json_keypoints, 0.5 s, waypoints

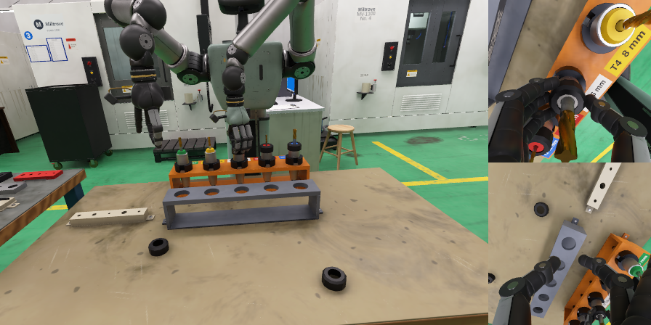R 597 -258 268, 0 1 -100, -87 -49 -1, 23, tips 0 -21 145, 23 103 129, 0 20 147, -23 103 129. L 383 -48 166, 0 0 -100, -88 -47 0, 42, tips 0 28 144, 23 -22 146, 0 -32 147, -23 -23 146. Base. Camera 1265 -27 450, -93 0 -36, 2 100 -5
{"right": {"points": [596.7, -259.5, 387.5, 615.9, -247.6, 267.7, 578.2, -268.9, 267.3], "thumb": [0.0, -21.5, 145.0], "index": [23.0, 102.7, 129.1], "middle": [0.0, 19.5, 146.9], "ring": [-23.0, 102.7, 129.1]}, "left": {"points": [382.5, -48.0, 286.4, 355.5, -62.7, 166.3, 410.3, -33.2, 166.5], "thumb": [0.0, 27.8, 144.1], "index": [23.0, -21.6, 145.6], "middle": [0.0, -32.1, 146.8], "ring": [-23.0, -23.0, 145.9]}, "base": [0.0, 0.0, 0.000]}

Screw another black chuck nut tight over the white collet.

{"right": {"points": [596.9, -259.3, 387.6, 616.0, -247.3, 267.7, 578.4, -268.6, 267.4], "thumb": [0.0, -21.7, 144.9], "index": [23.0, 102.4, 129.4], "middle": [0.0, 19.6, 146.9], "ring": [-23.0, 102.8, 129.3]}, "left": {"points": [382.4, -47.8, 287.9, 348.2, -66.5, 167.9, 417.0, -29.2, 168.0], "thumb": [0.0, 37.9, 144.3], "index": [23.0, -34.7, 145.7], "middle": [0.0, -40.8, 146.5], "ring": [-23.0, -35.4, 145.9]}, "base": [0.0, 0.0, 0.001]}
